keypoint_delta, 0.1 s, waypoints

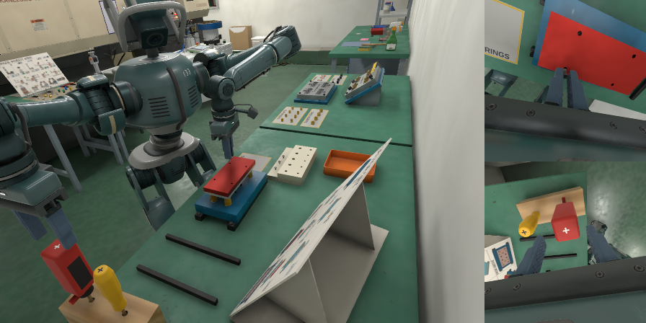R -342 314 325, 1 100 1, -94 0 35, 62. L -78 424 748, 0 100 0, -32 0 -95, 8. Base. Camera 565, -4 52 85, 100 9 0

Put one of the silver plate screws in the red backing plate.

R500500500501501500501501501 L500502500501500504499500496 B500500500
